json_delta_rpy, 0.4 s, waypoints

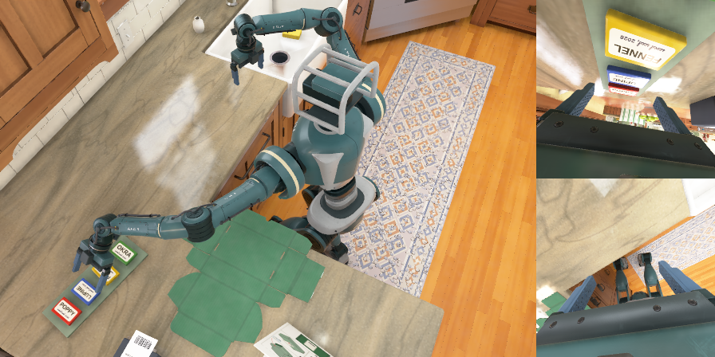R 417 5 266, 0 0 -100, 0 -100 0, 110. L 262 868 69, -10 69 -71, -99 -14 0, 103. Base. Camera -508 760 1402, 40 -36 -84, -69 -72 -2

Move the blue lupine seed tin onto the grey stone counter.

{"right": {"position": {"x": -0.1, "y": 0.0, "z": 0.0}}, "left": {"position": {"x": -4.3, "y": 24.3, "z": -48.4}, "rotation": {"roll": 0.0, "pitch": 0.0, "yaw": 0.5}}, "base": {"forward": 0.0, "left": 0.1, "turn_left": 0.0}}
